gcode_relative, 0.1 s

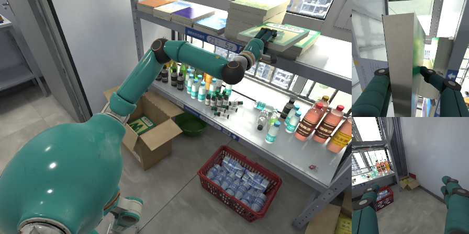R 331 -386 794, 91 41 -7, 40 -91 -9, 126, tips 0 -75 146, 12 74 147, -12 74 147. L 633 461 1223, 54 81 21, 12 18 -98, 14, tips 0 27 145, 12 -5 146, -12 -4 146. Base. Camera 430 -320 1511, -12 72 -68, 99 17 0

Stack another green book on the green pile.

T2 G91 G1 X11.0 Y16.1 Z-3.7 A0.4 B-0.2 C0.1 S0.0
